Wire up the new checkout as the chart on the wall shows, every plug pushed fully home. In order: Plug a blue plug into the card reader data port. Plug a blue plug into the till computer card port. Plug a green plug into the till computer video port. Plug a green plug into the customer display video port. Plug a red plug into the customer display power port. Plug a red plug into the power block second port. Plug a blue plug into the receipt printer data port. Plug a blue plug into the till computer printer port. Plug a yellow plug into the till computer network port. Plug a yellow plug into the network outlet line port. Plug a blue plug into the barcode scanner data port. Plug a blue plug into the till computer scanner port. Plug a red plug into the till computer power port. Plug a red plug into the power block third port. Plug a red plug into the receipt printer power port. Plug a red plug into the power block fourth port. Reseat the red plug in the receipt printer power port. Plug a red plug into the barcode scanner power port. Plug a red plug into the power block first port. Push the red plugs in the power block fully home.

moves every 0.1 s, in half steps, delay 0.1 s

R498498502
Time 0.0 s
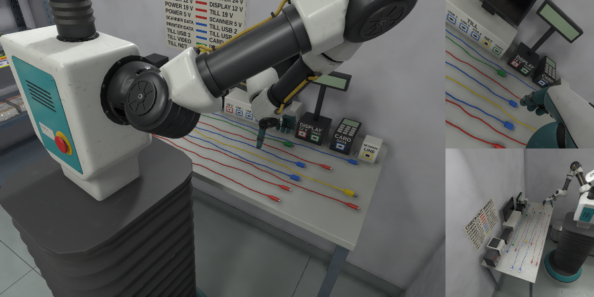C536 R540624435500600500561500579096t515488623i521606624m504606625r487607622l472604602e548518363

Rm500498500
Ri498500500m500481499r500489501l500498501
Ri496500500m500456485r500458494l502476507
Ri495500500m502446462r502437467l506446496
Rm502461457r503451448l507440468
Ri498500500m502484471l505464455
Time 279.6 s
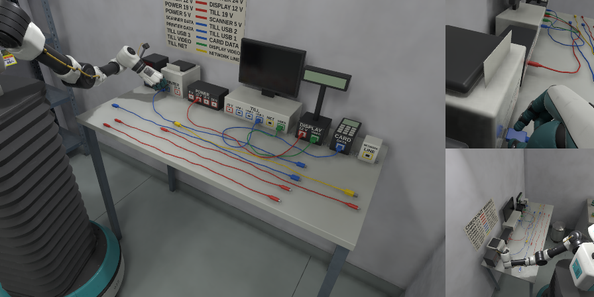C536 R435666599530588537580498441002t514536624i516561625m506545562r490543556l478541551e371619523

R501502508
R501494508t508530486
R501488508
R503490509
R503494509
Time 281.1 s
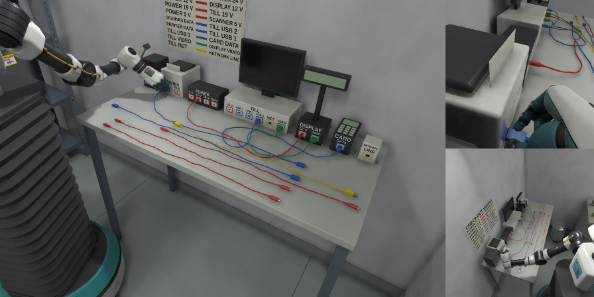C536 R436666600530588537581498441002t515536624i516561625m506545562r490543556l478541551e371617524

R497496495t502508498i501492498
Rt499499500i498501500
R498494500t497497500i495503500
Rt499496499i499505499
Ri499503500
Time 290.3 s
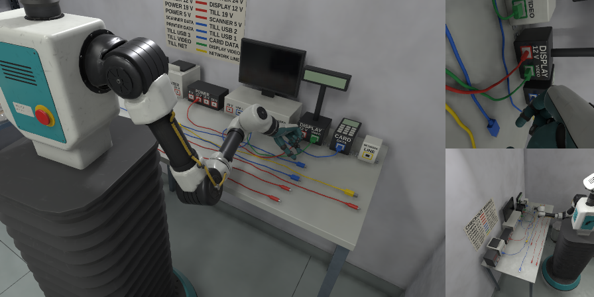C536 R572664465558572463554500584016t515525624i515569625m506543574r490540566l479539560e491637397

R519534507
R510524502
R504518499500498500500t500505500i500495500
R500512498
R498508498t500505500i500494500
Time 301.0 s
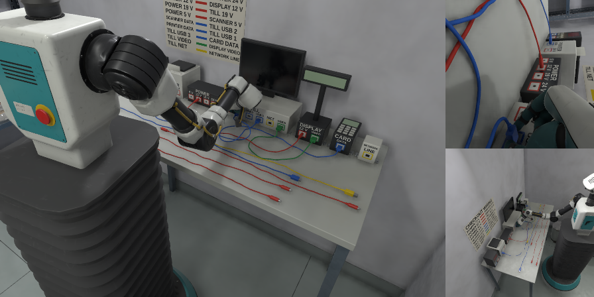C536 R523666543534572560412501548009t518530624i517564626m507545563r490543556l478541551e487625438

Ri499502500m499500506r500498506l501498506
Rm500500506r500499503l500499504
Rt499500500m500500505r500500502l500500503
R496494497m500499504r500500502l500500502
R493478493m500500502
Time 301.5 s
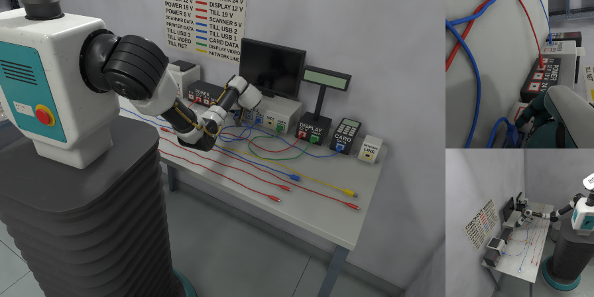C536 R523666543534572560412501548014t516527624i515568626m506544573r490541562l478540557e486625438

R493460484t500499500i499500500r500500502
R502454464500508500500r500500502l501500501
R519460440500520500500
R536476423500530500500r500499501
R553488418500536500500r500499501
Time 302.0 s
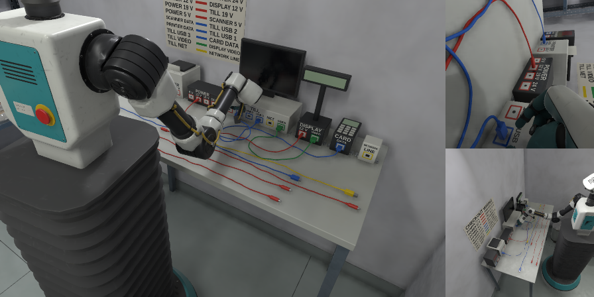C536 R525658534539572557417501555015t515526624i515568626m507544574r490541565l479540559e486631427

R560496415500538500500
R562496415502538498500
R560494415502538498500
R562494415500540498500
R560496415500540500500
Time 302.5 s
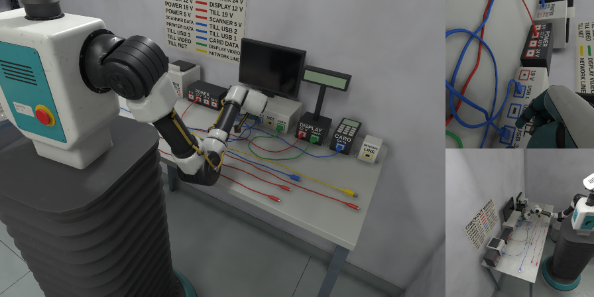C536 R540657514554572544437500577015t515526624i515568626m507544574r490540566l479540559e490636410

R562496415500540500500
R562496415500540498500
R561496417500540498500
R561498417500540498500
R563498418500538500500
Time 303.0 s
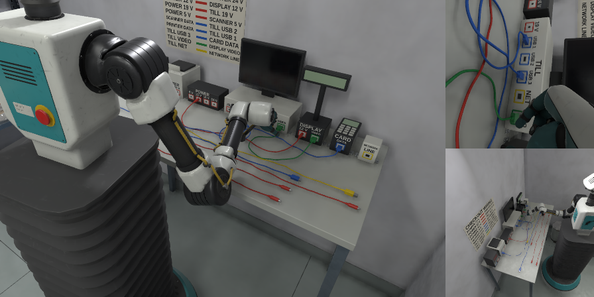C536 R558657489566572520471500596015t515526624i515568626m507544574r490540566l479540559e498633387

R563498418500538500500
R563498418498540498500
R561498417498540498500
R561498417500540500500
R561500419500538500500
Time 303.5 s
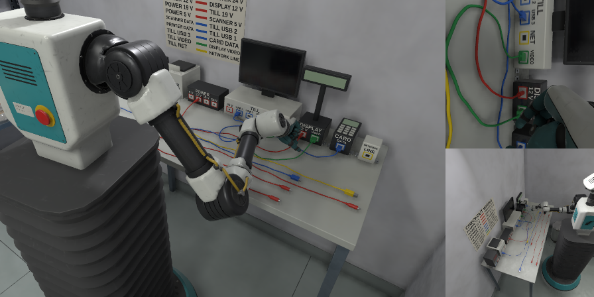C536 R575657466569572497504500600015t515526624i515568626m507544574r490540566l479540559e507624372

R560502423500536498500
R558504427500536498500
R555506431500534500500
R553506432498534500500
R553506432498534500500
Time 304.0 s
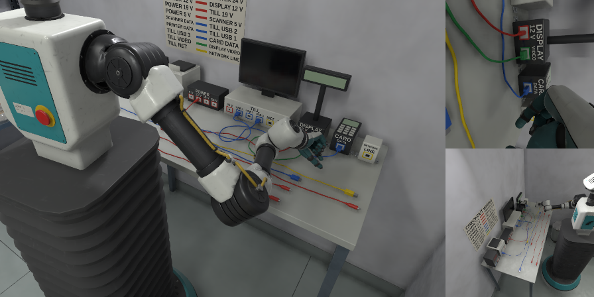C536 R590659446565572476535500594015t515526624i515568626m507544574r490540566l479540559e515615365

R555508431500534498500
R552506434500530498500
R532502459500520500500
R511498484
hold
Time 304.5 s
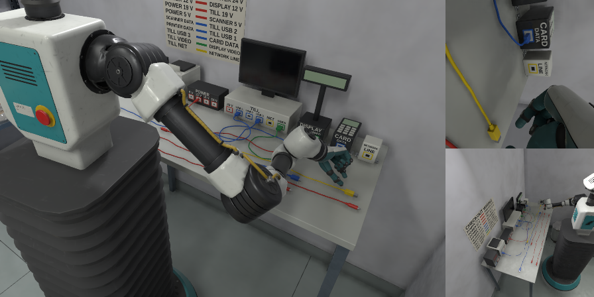C536 R601661431557572461556500583015t515526624i515568626m507544574r490540566l479540559e518610363

hold
hold
hold
hold
R499498504
hold
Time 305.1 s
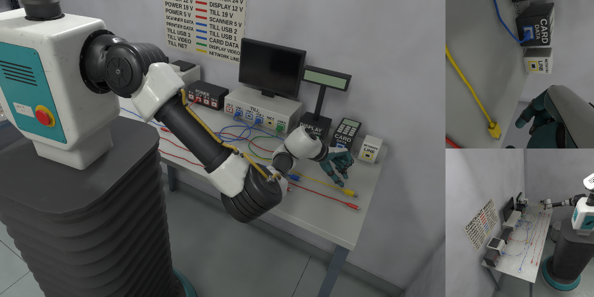C536 R601661431557572461556500583015t515526624i515568626m507544574r490540566l479540559e518611363

hold
hold
R518520501
R536544502500502500500
R536548502
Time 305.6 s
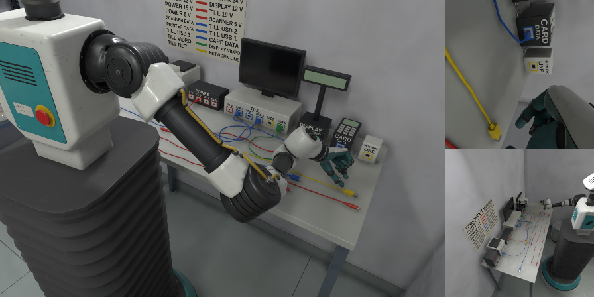C536 R604664431557572461556500583015t515526624i515568626m507544574r490540566l479540559e516615368

R522534502
R510524500
R505520497t500505500i501493500
R502514498
R500508500t500505500i501493500
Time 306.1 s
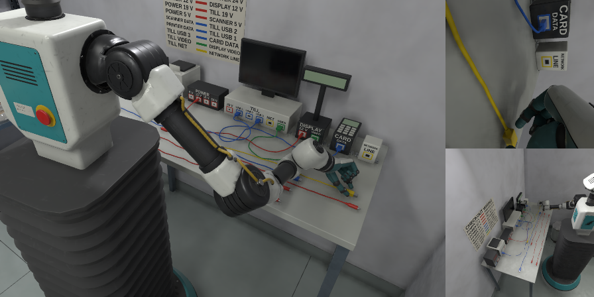C536 R609672431557572461557500582010t515528624i515564626m507544574r490540566l479540559e514620374

Rt500504500i501493500
Rt500505500i501493500
Rt500505500i501491499
Rt500503499i501493498
Rt501510496i502487495m500500498r500501498l500500499
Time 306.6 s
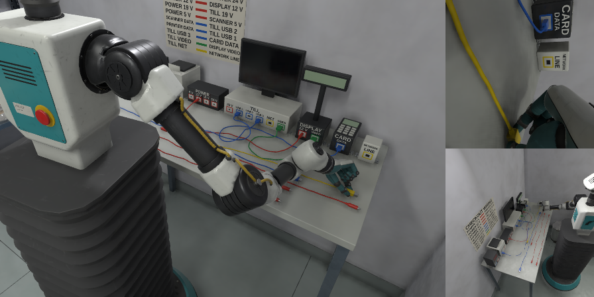C536 R609673432557572461557499582004t515532625i515559627m507544574r490540566l479540559e513620374

Rt502516494i504481492m500500497r500500497l500500497
Rt502518494i504480492m500500497r500500497
Rm500500497r500500497l501500498
Rm500500497r500500497l501501498
Rm500500497r500500497l500500498
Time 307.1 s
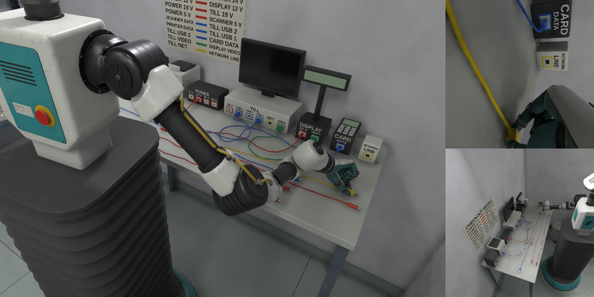C536 R609672431558572461557499582002t515534624i518558626m507544570r490540563l479540556e514620374

hold
Rt504517494m500500497r500500497l500500498
hold
R494494497m500500497l500501498
R494472499m500500497r499501498l500501498
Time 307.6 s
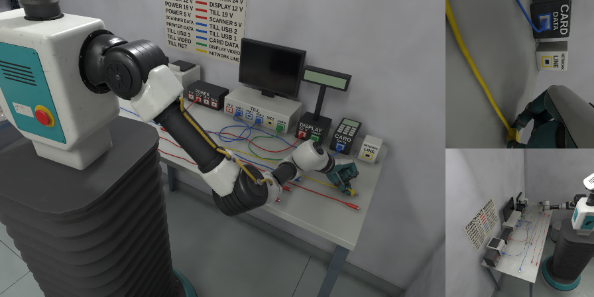C536 R609672431558572461557499582002t515534624i519558626m507544566r491540558l479540553e514619374

R485454514500492500500
R467448537502478500500t504511497i499485495m500501499r500501499l500501499
R450456552502468500500t504507498i498490496r500502499
R443464559504464501500
R440472563504462501500i500490497
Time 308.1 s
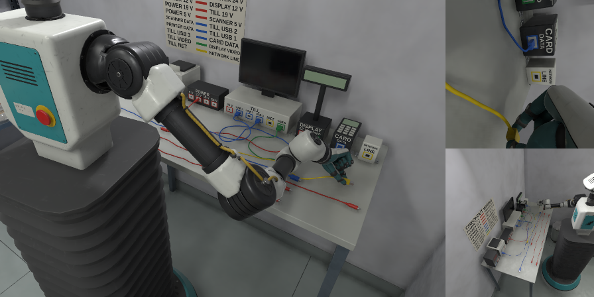C536 R602663439563572472543498590004t517532624i517558626m507545563r490542556l478542551e516614366

R442476565504462501500t501509498i501492498r500501500
R444482565506462501500t500511497i501490497
R442488565506460501500t500509498i501491497
R439490566506460501500t500510497i501489496
R439494568504460501500t501512496i502488495
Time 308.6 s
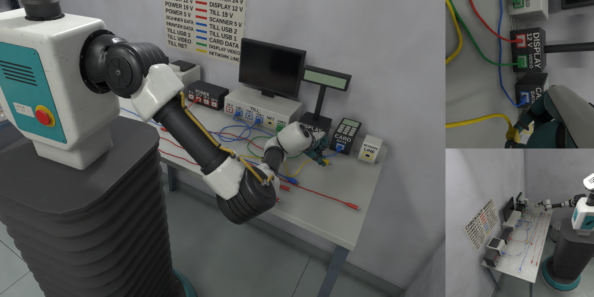C536 R589659455568573495513495599004t517532624i516558626m507545563r490543556l478542551e515614365

R441496567504462501500t501514495i502486495
R443496567506462501500t501516495i503485495
R443498567506462501500t501517494i503483494
R441500567504460503500t501518494i503482493
R443498567504460501500
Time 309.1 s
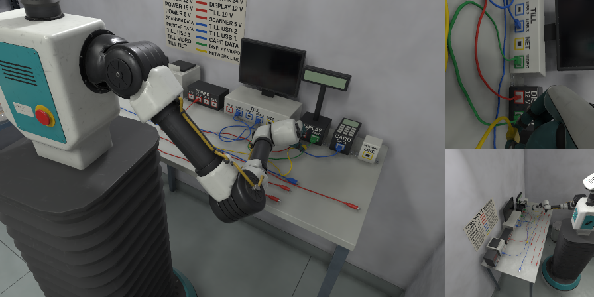C536 R573658475564573523476490597003t517533624i516557626m507545563r490543556l478542551e511621372

R443494567504460501500
R441496567504460501500
R441494567504460501500
R443494567506460501500
R445490568506460503500
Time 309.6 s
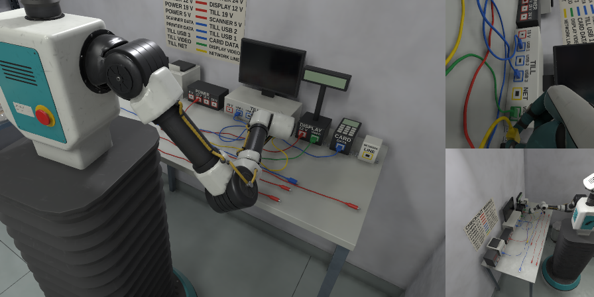C536 R559658493552572546445487582003t517533624i516557626m507545563r490543556l478542551e509626384

R446488566504460503500
R443488567504460501500
R454490553504468501500
R475492526
R493496505
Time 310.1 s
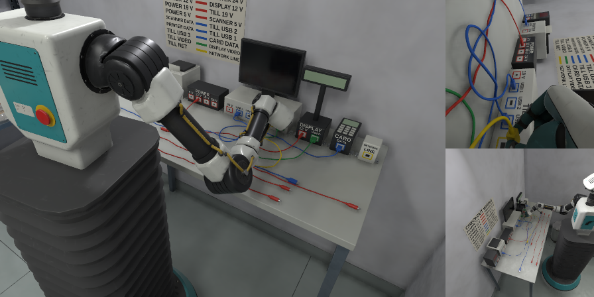C536 R546656508535570562423484562003t517533624i516557626m507545563r490543556l478542551e508627397

Rt499512496i502487495
R498496498t499508498i501491497
hold
hold
hold
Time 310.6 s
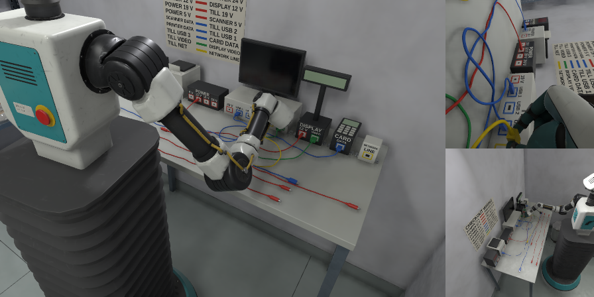C536 R546656509534570563422483561004t515532624i516558626m507545563r490543556l478542551e508627398

hold
hold
R507518516493494493500
R516540533488490486500
R519546542486490485500t502510497
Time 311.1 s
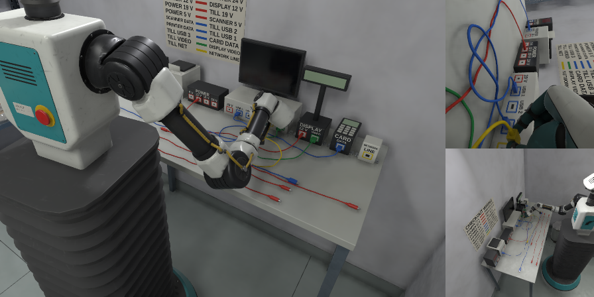C536 R547659511534571562420487559004t515532624i516558626m507545563r490543556l478542551e507627401

R518538538488492488500t502512496i502489496
R515522529493494493500t502514496i502487496
R510510522t502515496i503485495
R505502509t502516495i503483494
Rt501511497i502488496
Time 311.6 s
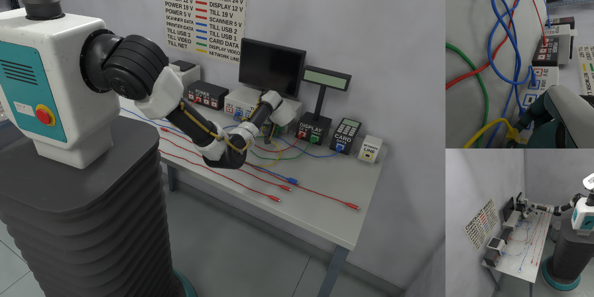C536 R552667519536572559417497555003t516533624i516558626m507545563r490543556l478542551e506625417

Rt501508498i501491497
hold
hold
R500496502
R502494502502498500500
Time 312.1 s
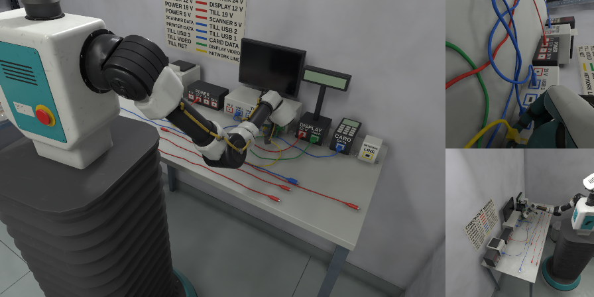C536 R552667519536572559417497555004t515532625i516558626m507545563r490543556l478542551e506625418

R501494504
R503494505
R501496506
R501496504
hold
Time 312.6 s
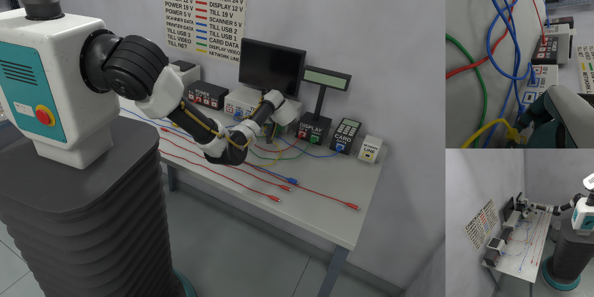C536 R553667520536572560416496555004t516532625i516557626m507545563r490543556l478542551e506624420

Rt501511497i501490497
Rt501513496i501488496
Rt501515495i502486495
Rt501516494i503484494
R500496502499498496500t502524490i505476489
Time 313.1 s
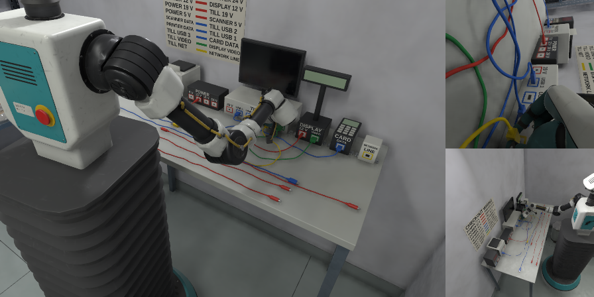C536 R553667521535572560416496554003t516533624i516558626m507545563r490543556l478542551e506623420

R501496504495496493500t503532485i506467483
R503494507495494493500t504533485i507467483
R505494509499492496500
R505494509500494498500t503532485
R505494509
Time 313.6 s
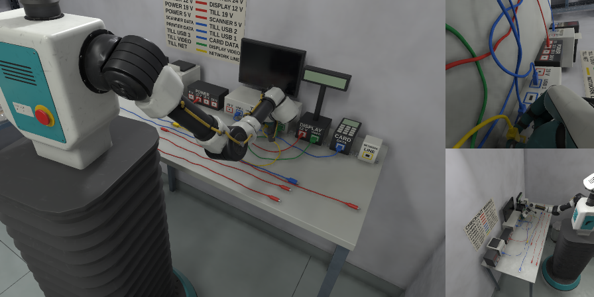C536 R553667522535572560413500550002t517534624i516557626m507545563r490543556l478542551e507622423

R505490509
R505490509
R506494509
R506500509
R506502509t500531486i507466482
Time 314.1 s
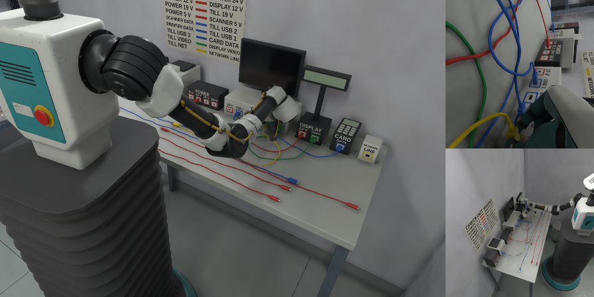C536 R554666522534573560413500550001t518535624i516558626m507545563r490543556l478542551e507621424

R506502509
R508496510
R508490512
R508488512
R508488512
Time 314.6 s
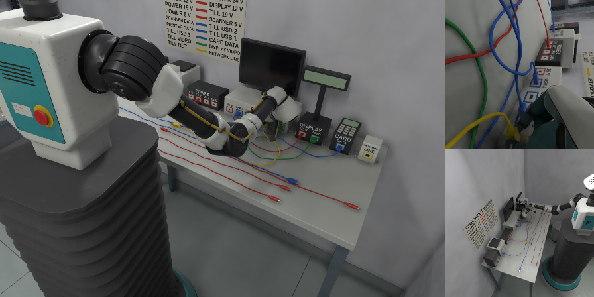C536 R554666522534573560413500550001t518535624i516558626m507545563r490543556l478542551e507620425

R508494512
R508500512
R508502514
R506502511
R506498511
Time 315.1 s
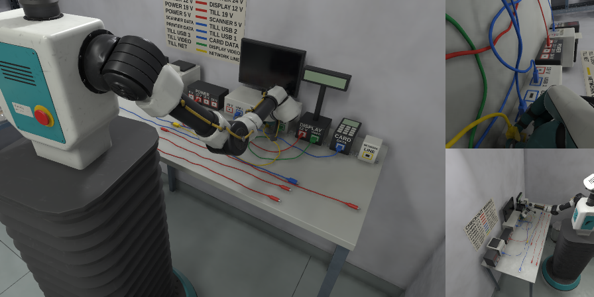C536 R554667523534572560413500550001t518535624i516557626m507545563r490543556l478542551e508620426

R506496511
R506494513
Rt499531485i507466481
hold
hold
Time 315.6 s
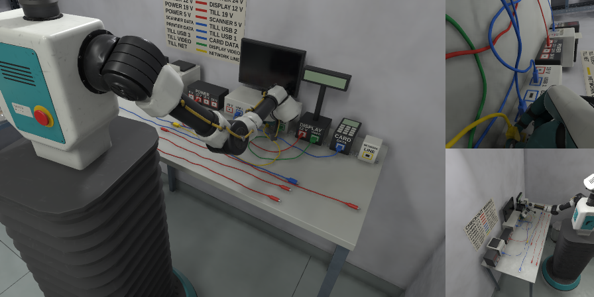C536 R554667523534573560413500550001t518534624i516557626m507545563r490543556l478542551e508620427

R501494504
R496496497t499524490i505474487
R496496497t500509498i502491497
Rt501499500i500501500
Rt501497500i500503500
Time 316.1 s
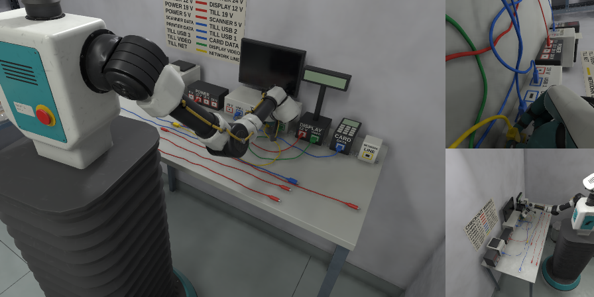C536 R554667523535572560413500550003t517533624i516558626m507545563r490543556l478542551e507621425

Rt500496500i499505500
Rt499493500i499509499m500498503r500498503l501498502
Rt499495500i499506499m500497505r500498506l501497503
Rt499499500m500499507r500498506l500498505
Rt499502500r500500502
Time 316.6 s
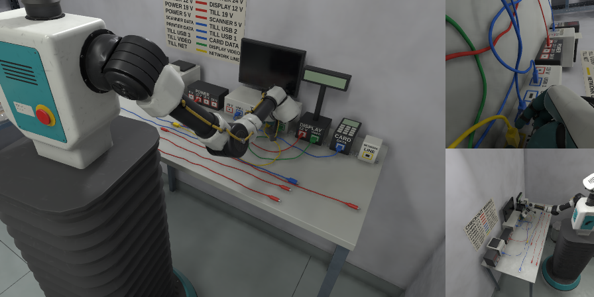C536 R554667523535572560413500550013t516526624i515567625m507542568r490541561l479539554e507621425

Ri500499500m500500503r500500502
R496492497m500500502r500500502l501500502
R493476493m500500502
R490458488500502502500t500498500i500502500m500500502r500500502l500500502
R481454480499508508500i500502500r500500502l500500502
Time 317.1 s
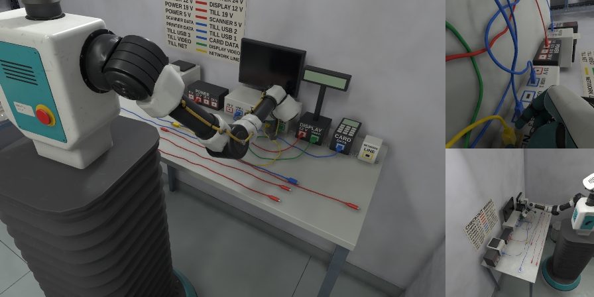C536 R554664522535572560414500550011t516528624i515566625m507542572r490541564l479539558e507621424

R476462477497516516500m499501502
R473476481496524522500
R476486488497528526500
R475494492497530528500
R477494492497530528500
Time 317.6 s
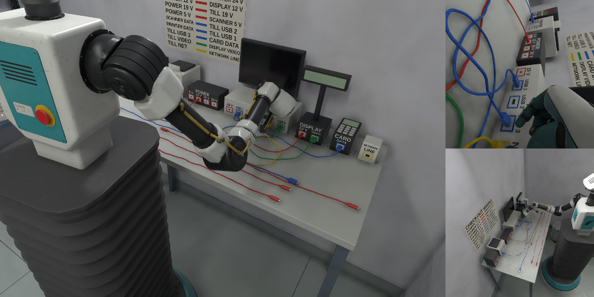C536 R548658517532580551427486567015t515526624i515568625m506543574r490541566l479539559e505626414

R477494492497528528500
R479492490497528526500
R479494490497530526500
R477494490497530528500
R477494492497530528500
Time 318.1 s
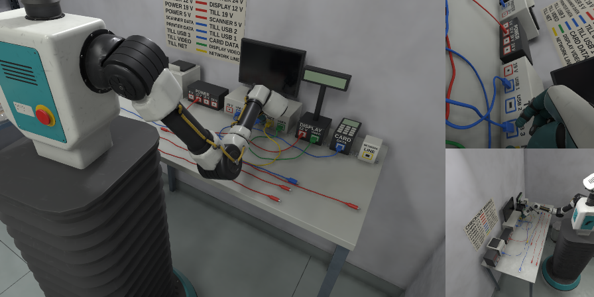C536 R543657515523588542452473583015t515526624i515569625m506543574r490541566l479539559e502630410

R477494492495530528500
R479496492495530528500
R479496490497530528500
R479496490497530528500
R479496490497530528500
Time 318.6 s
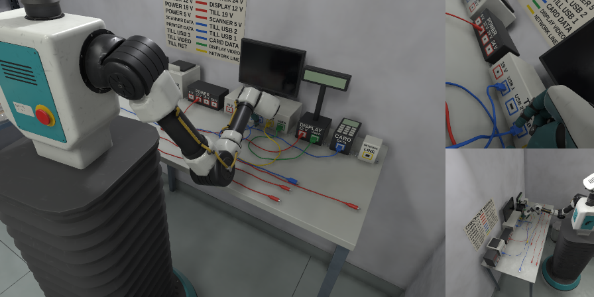C536 R537657512510593534483468593015t515526624i515569625m506543574r490541566l479539559e497633407

R479498490495528526500
R477500490495528526500
R477500490495530528500
R479502490497530528500
R481502491497530528500
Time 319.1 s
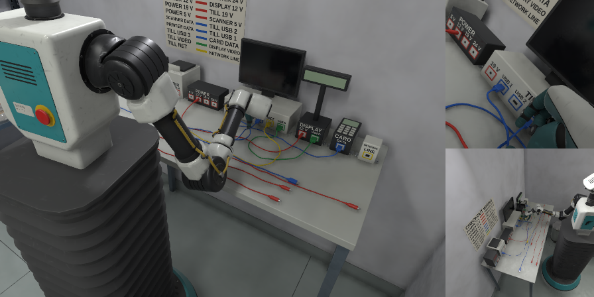C536 R532658510497595530512470595015t515526624i515569625m506543574r490541566l479539559e493635406

R481504491495530528500
R479502490495530528500
R479502490497530526500
R479504490497530526500
R480504488495528528500
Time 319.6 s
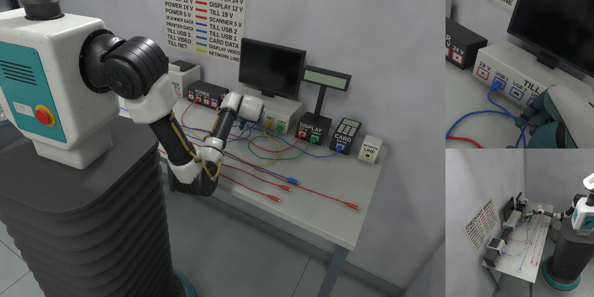C536 R527659507480593531546481587015t515526624i515569625m506543574r490541566l479539559e486638404

R479502490495528528500
R479502490497530528500
R480504488497530528500
R482504489495528526500
R487502494497518516500
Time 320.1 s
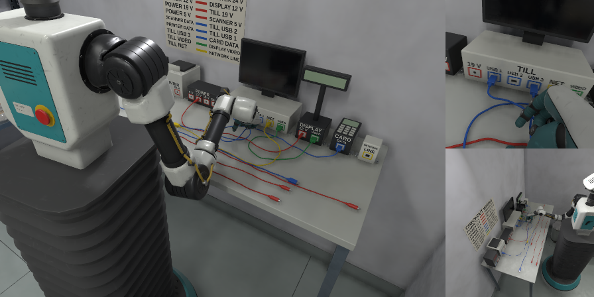C536 R522660505467588535567496574015t515526624i515569625m506543574r490541566l479539559e482639403

hold
hold
hold
B499503502
B496510507
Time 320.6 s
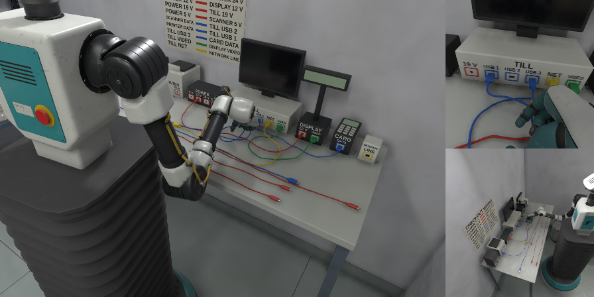C536 R521661505465586536571500570015t515526624i515569625m506543574r490541566l479539559e480640403

B491521515
B487531522
B483540528
B481545531
B481545532
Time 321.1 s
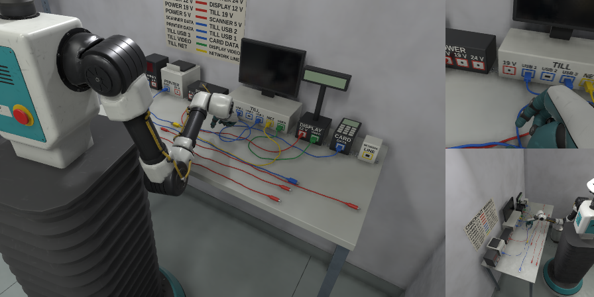C536 R493661513462587533565500576015t515526624i515569625m506543574r490541566l479539559e460640408

B482543531
B484538527
B487530521
B491521515
hold
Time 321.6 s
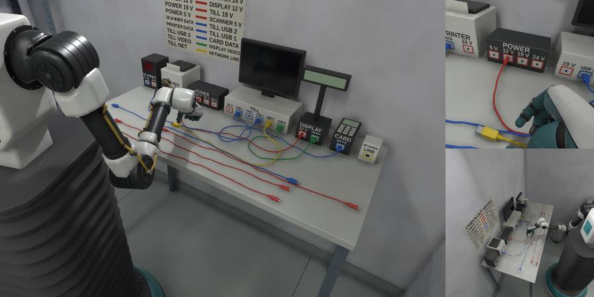C536 R464661519460587529558500581015t515526624i515569625m506543574r490541566l479539559e442640411

hold
hold
hold
hold
hold
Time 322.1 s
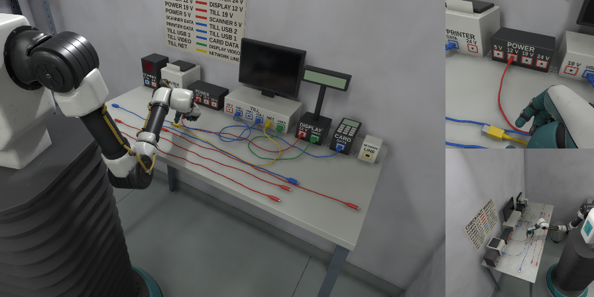C536 R465661519459586529558500581015t515526624i515569625m506543574r490541566l479539559e442640411

hold
hold
hold
hold
hold
